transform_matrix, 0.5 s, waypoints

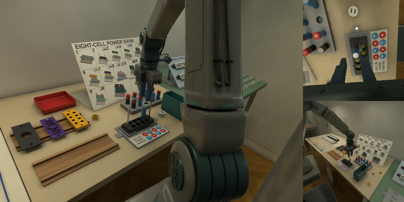R 479 -160 927, 1 -1 -100, -100 -8 -1, 28. Camera -66 250 1282, 68 -55 -48, -58 -81 12
matrix: 0.077 -0.997 0.012 0.479 -0.997 -0.078 -0.006 -0.160 0.007 -0.012 -1.000 0.927; gripper: 0.028

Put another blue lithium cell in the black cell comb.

matrix: -0.279 -0.960 0.010 0.514 -0.960 0.279 -0.011 -0.177 0.007 -0.012 -1.000 0.932
